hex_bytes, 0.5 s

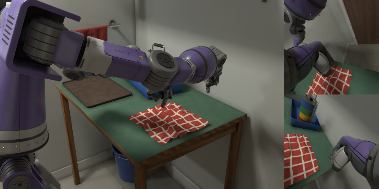R 270 511 1100, 3 100 9, 28 -9 95, 0, tips 21 44 80, 17 48 124, 6 43 74, -10 40 67. L 66 511 981, 10 100 -1, -97 10 20, 0, tips 21 -44 80, 18 -48 124, 6 -44 74, -10 -40 66. Base. Camera 1461, -1 43 90, 100 2 0

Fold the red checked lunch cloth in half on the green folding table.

8087F48258078107FCFFF80080080080080080080080080080080080080980681F7EB8167FFFFF800800800800800800800800800800800800800800800
